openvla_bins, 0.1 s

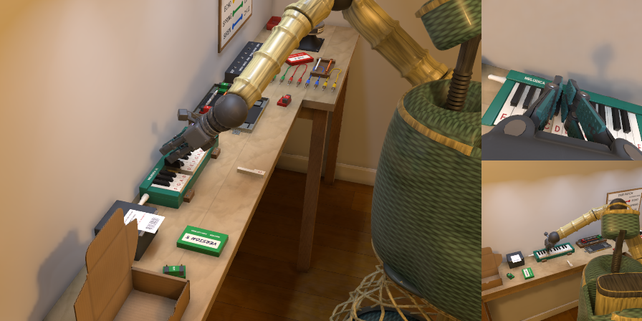R -192 -24 1637, -72 44 53, 28 -51 81, 10. Camera 973, 3 -84 -54

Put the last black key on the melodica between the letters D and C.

128 130 129 128 128 128 16
